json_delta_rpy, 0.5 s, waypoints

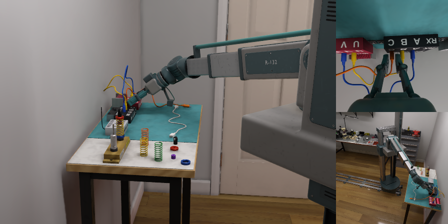R 888 53 58, 54 59 -60, -73 68 0, 16. Base. Camera -562 971 550, 76 -57 -30, -60 -80 1

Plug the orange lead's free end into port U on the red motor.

{"arm": {"position": {"x": -16.9, "y": -59.2, "z": 49.9}, "rotation": {"roll": -20.8, "pitch": 18.3, "yaw": 0.7}, "grip": 0.26}, "base": {"forward": -0.1, "left": -0.1, "turn_left": 0.0}}
